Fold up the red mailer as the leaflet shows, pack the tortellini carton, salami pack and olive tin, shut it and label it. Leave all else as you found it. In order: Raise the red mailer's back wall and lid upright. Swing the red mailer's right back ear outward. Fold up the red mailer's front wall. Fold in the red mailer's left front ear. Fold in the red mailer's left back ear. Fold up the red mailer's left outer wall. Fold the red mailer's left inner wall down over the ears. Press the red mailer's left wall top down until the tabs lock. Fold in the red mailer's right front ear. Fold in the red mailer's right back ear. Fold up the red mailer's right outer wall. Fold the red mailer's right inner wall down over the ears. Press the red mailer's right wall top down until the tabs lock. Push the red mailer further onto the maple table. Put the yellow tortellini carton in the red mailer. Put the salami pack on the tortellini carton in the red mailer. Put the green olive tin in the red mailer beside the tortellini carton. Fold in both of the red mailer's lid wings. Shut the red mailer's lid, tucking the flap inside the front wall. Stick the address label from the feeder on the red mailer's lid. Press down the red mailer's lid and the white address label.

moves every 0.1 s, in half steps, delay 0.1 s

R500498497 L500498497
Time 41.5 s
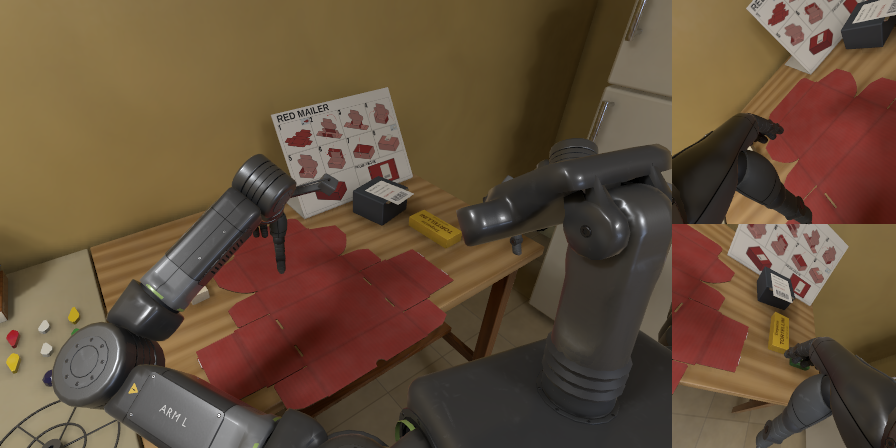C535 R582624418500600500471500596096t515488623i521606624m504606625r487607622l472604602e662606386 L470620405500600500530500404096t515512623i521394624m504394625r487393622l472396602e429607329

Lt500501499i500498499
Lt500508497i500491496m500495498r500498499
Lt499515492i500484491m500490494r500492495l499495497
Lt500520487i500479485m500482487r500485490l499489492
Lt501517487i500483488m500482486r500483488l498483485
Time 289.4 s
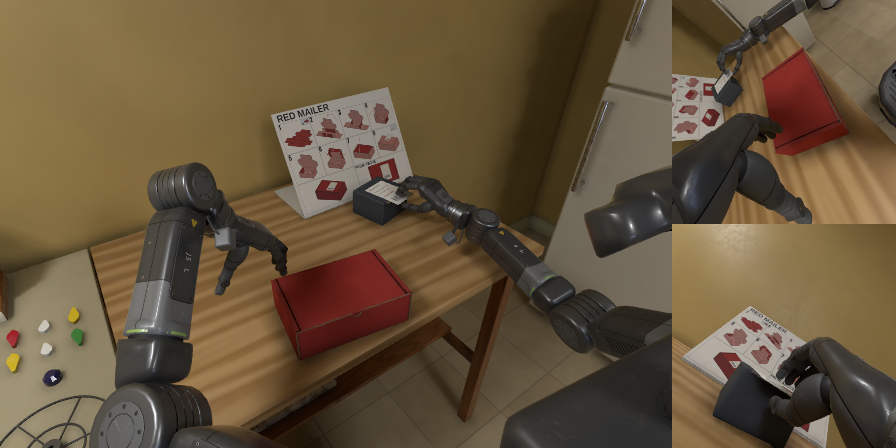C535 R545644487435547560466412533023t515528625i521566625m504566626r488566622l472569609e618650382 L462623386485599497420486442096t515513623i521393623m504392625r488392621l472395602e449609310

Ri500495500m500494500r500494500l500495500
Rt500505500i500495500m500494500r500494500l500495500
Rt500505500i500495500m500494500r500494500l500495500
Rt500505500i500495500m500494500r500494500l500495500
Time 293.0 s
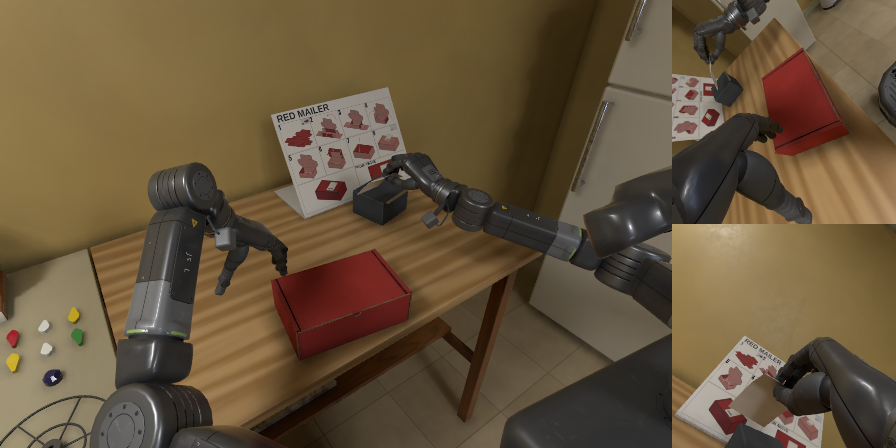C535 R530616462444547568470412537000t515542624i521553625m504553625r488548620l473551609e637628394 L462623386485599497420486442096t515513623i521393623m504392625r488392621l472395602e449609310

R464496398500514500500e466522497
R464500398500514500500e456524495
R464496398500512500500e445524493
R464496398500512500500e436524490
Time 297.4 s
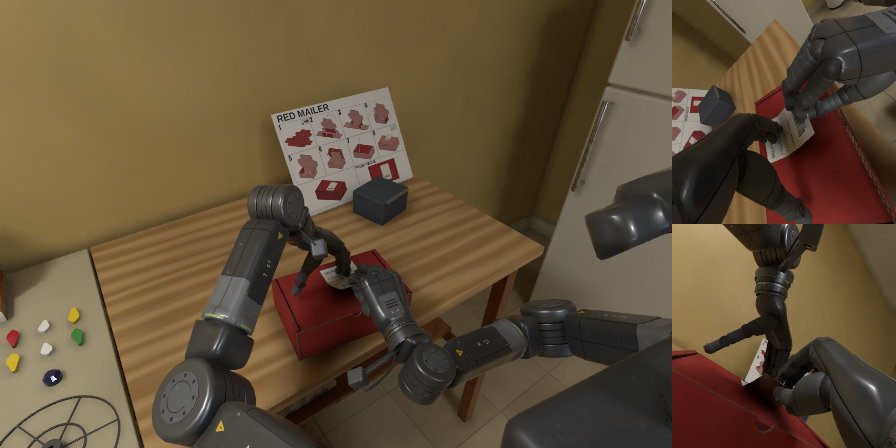C535 R508635394467547582482412544000t515542623i521552624m504553626r488548621l473551609e599650378 L492638401486599499420488441096t515513623i521393623m503401626r488392621l472395602e458617323

Lm503488499
R503498503 L504512496494502503500m503487499
Lm502488498
Lm502489498
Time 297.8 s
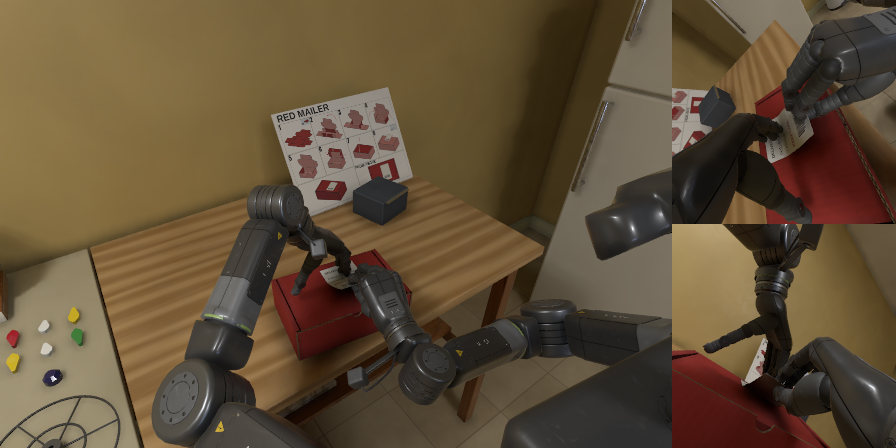C535 R508635394466547581482412543000t515542623i521552625m504553626r488548621l473551609e600650378 L492638401486599499420488442096t515513623i521393623m505395625r488392621l472395602e458618322

Lm501490498
hold
L504510499m500493499
Rt500505499i500497499m500497499 Lm499495500
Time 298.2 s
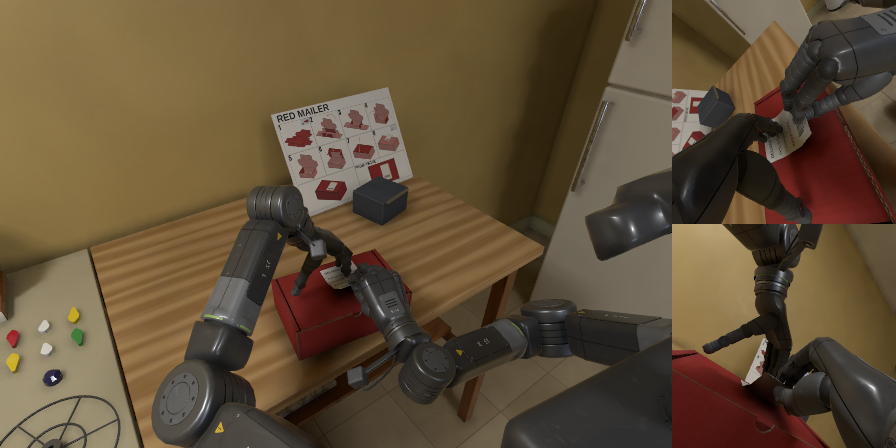C535 R508635394466547581482412544000t515542623i521552625m504553626r488548621l473551609e600650378 L492639401487599499419488442096t515513623i521393623m506389624r488392621l472395602e458618322

Rt499500500i500499500m500499500 Lm499497500
Rt500499500i500501500m500501500r500501500l500501500
Rt500498500i500502500m500502500r500502500l500502500 Lm498500501
Rt500498500i500502500m500503500r500503500l500503500 Li501500501m498500501
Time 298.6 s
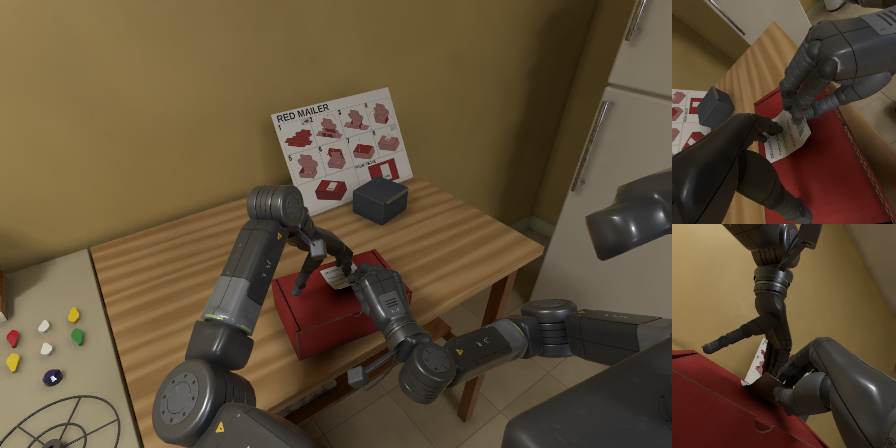C535 R508635395467547582482412544000t515541624i521554625m504554626r488549621l473551609e600650378 L492639401487599499419488442096t515513623i520393623m506388624r488392621l472395602e458618323

Rt500497500i500503500m500503500r500504500l500504500 Lm498501501
Rt500491500i500508500m500509499r500511500l500511500 Lm498502501
Rt500489500m500507499r500509500l500508500 Lm498502501
Rt499489500r500509500l500506500 Lm498503501
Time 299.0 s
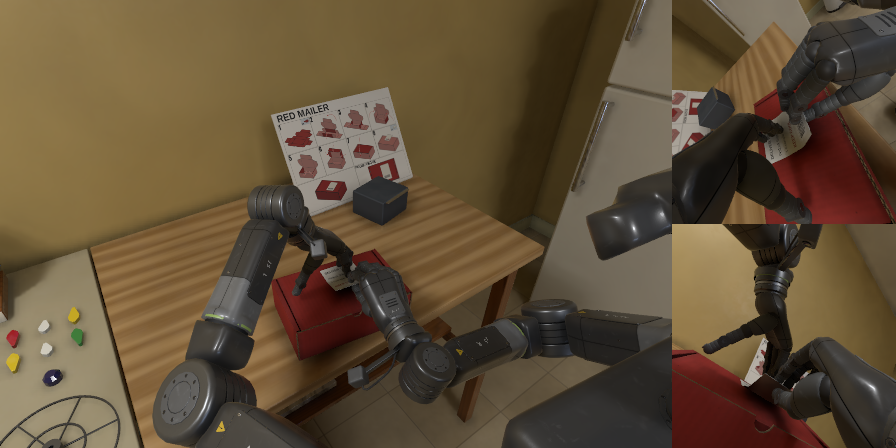C535 R508635395467547582482412544011t515535624i521559625m504560625r488557621l473559609e600650378 L492639401487599499419489442096t515513623i521394624m505389624r488392621l472395602e458618323

Rt499492500r500505500l500505500
Lm498504502
hold
Rt500500501 Li501498499m498505502
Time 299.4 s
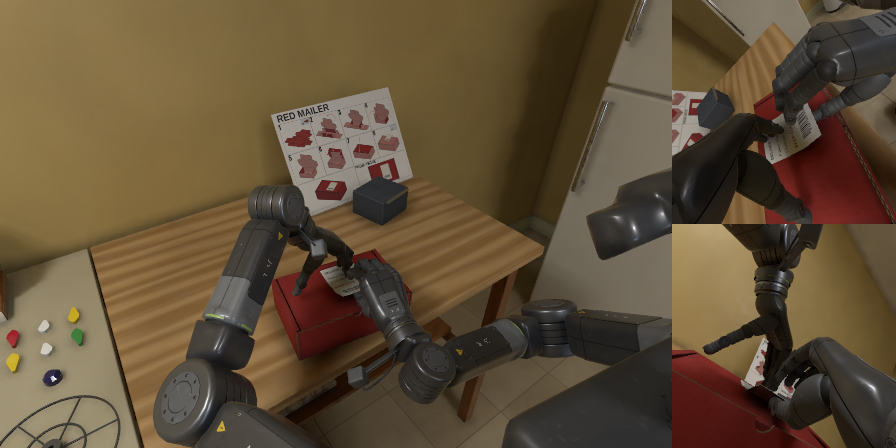C535 R508635395467547582482412544023t515525624i521563625m504563625r488563621l473565609e600650378 L493639401487599499419489443096t515513623i521394624m504389624r488392621l472395602e458618323

Rt500501500i500501500
Rt500503500 Li500498499m498506501
Rt500503500
R503498497t499503500 Lm499507502
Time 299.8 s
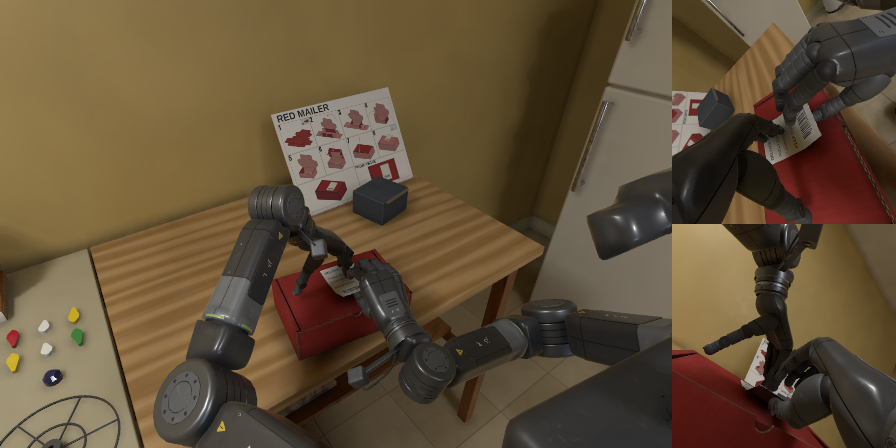C535 R508635395467547582482412544022t515526624i521563625m504563625r488564621l473566609e600650378 L493639401487599499419489443096t515513623i521396625m504390624r488392621l472395602e459618323

R504498496t499503500 Li500496498
R504498493 Li500495498m499507502
R506498492t499502500 Li500494498
R506498492t499502500 Li500494497m499508502
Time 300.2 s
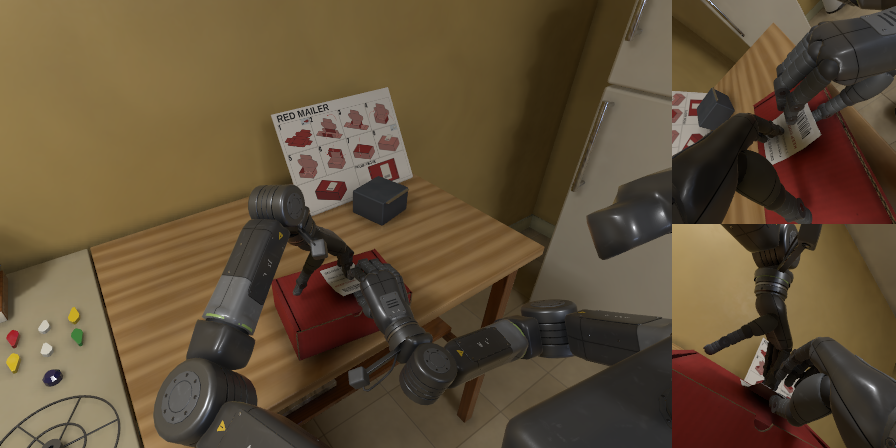C535 R509635394467547582482412544020t515529624i521564625m504563625r488564621l473566609e600650378 L493639401487599499419489443096t515513623i521396625m504390624r488392621l472395602e459618323

R506496489 Li500495497
R506496489 Li500497498m498509502
R506496489500500500500 Li500497498
R506496489 Li500496498
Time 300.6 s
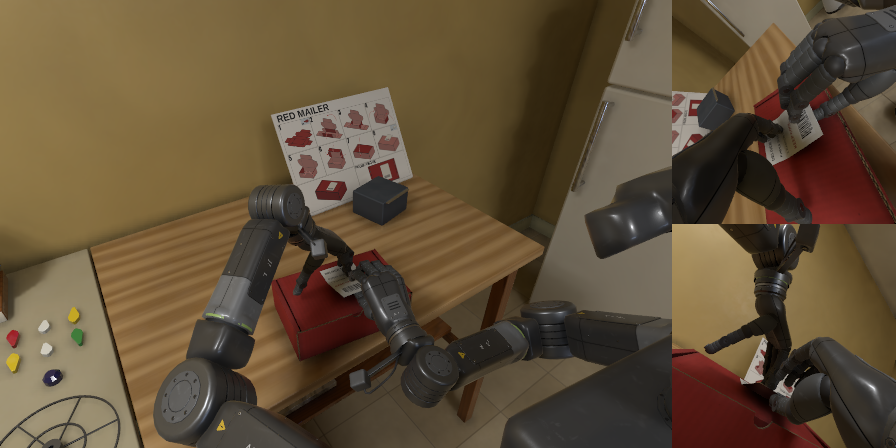C535 R509635393467547582482412543019t515530625i521564625m504563625r488564621l473566609e600650378 L493639401487599499419489443096t515513623i521393624m504392624r488392621l472395602e458618323

R506496486 Li500495497
R506494486t498501499 Li501495497
R506496492t500500499 Li501498499
R506498492 Li501500500
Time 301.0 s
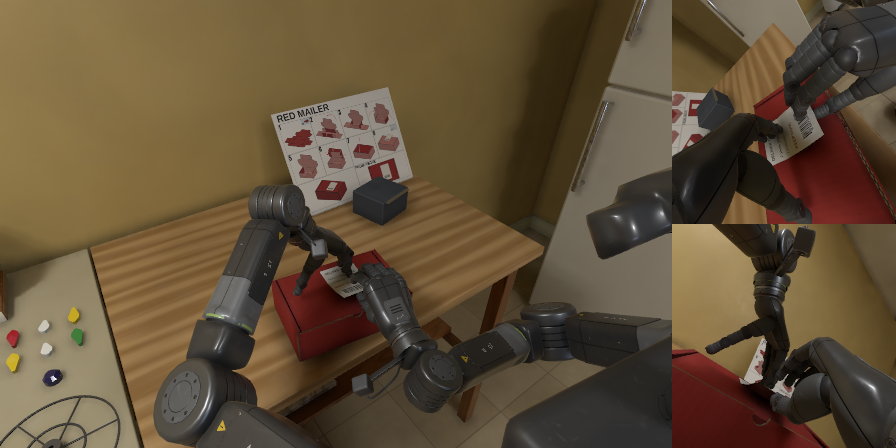C535 R510635391467547582482412543018t514531624i521564625m504563625r488564621l473566609e599651377 L493638401487599499419489443096t515513623i521393624m503392624r488392621l472395602e459618323

R507498484t501499500
R510496479e496500499 Li500498499m499507502
R510496479
R507496484
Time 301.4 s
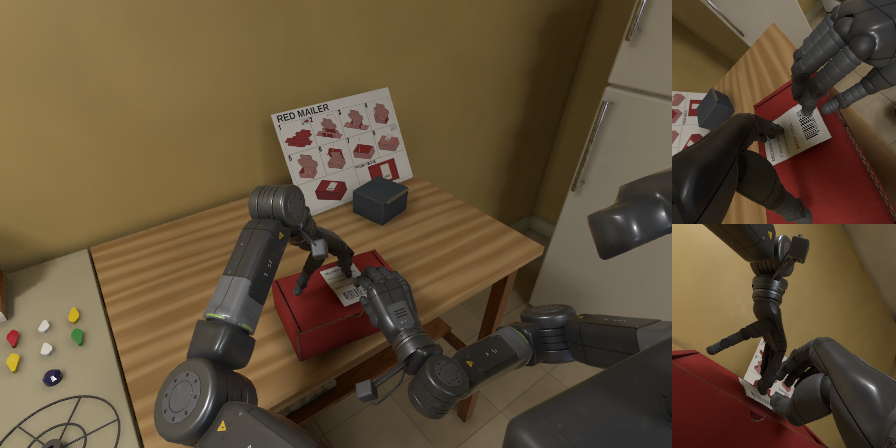C535 R512635387467547582482412543019t515530624i521564625m504563625r488564621l473566609e599651377 L493638401487599499419489443096t515513623i521396625m504393624r488392621l472395602e459618323

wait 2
Lm500507503
hold
Lm500507502
R499500499
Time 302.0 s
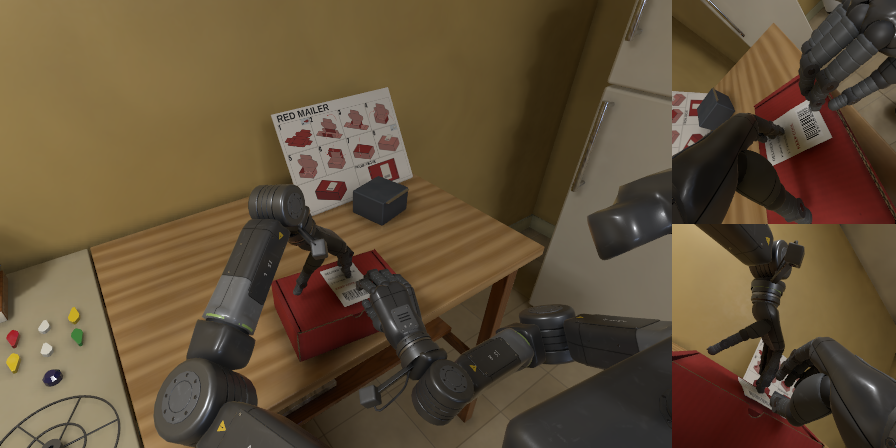C535 R512635386467547582482412544019t515530624i521564625m504563625r488564621l473566609e599652376 L493638401487599499419489443096t515513623i521397625m504393625r488392621l472395602e459618323

hold
hold
R508496503
R535492519499498499500
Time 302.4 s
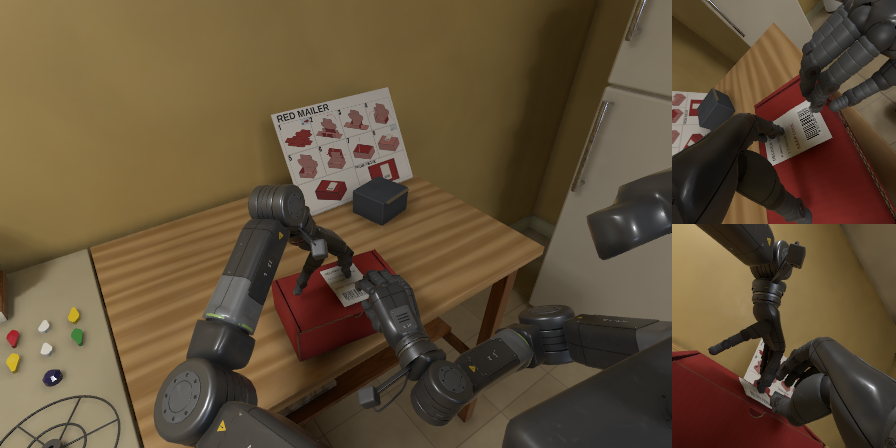C535 R513635386467547582482412544019t515530624i521564625m504563625r488564621l473566609e599652376 L493638401487599499419489443096t515513623i521397625m504393625r488392621l472395602e459618323

R561490539494498497500e568490532
R559490554487494493500e576482537 Le504506504
R542490560479488490500e570476534
R525496557473486487500e558476530 Lm499507501
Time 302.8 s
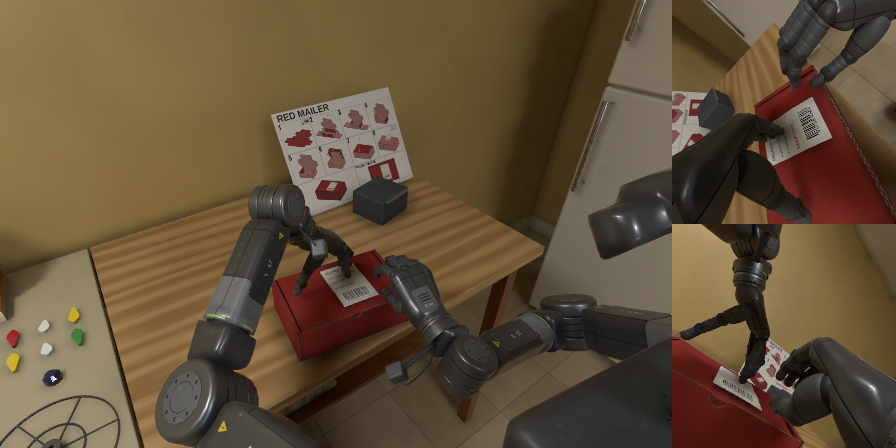C535 R523633396465556575475417550019t515530624i521564625m504563625r488564621l473566609e613648383 L493638401487599499419489443096t515513623i521397625m504393625r488392621l472395602e459618323

R517494557473486487500e549472527
R512494555473486487500e544470524
R512496550475488489500e539470520 Lm499506502
R508510528484492493500
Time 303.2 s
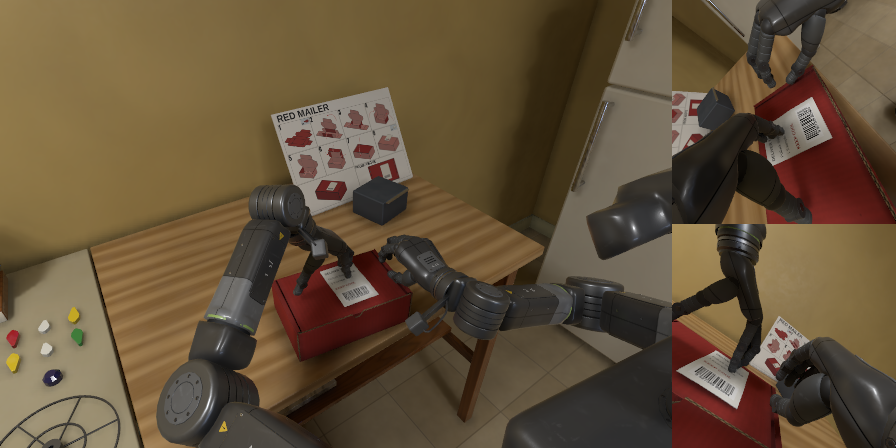C535 R526633407465573559462431562019t515530624i521564625m504563625r488564621l473566609e623642388 L493639401487599499419489443096t515513623i521397625m504393624r488392621l472395602e459619323

R503524509 L496510493
R500530500 L487508476m499505502
R500528497 L479508456
R500516497 L481506449m501507502
